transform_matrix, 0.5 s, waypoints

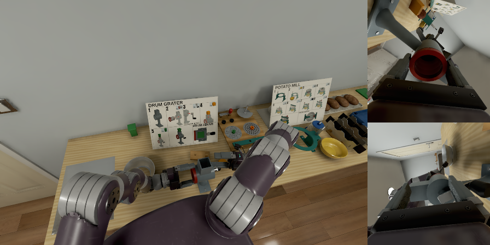R 298 -316 179, 38 92 1, 2 0 -100, 92. L 289 -196 148, -16 -99 0, 51 -9 85, 82. Base. Camera 16 -33 931, 58 -24 -78, -38 -92 0
right matrix: 0.923 0.021 0.384 0.298 -0.384 0.004 0.923 -0.316 0.018 -1.000 0.012 0.179; gripper: 0.092
left matrix: 0.844 0.513 -0.158 0.289 -0.133 -0.086 -0.987 -0.196 -0.520 0.854 -0.004 0.148; gripper: 0.082
base: 0.000 0.000 0.000

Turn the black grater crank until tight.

right matrix: 0.927 0.001 0.376 0.288 -0.376 0.007 0.927 -0.385 -0.001 -1.000 0.007 0.180; gripper: 0.094
left matrix: 0.601 0.783 -0.163 0.285 -0.090 -0.136 -0.987 -0.195 -0.794 0.607 -0.011 0.146; gripper: 0.077
base: 0.000 0.000 -0.001
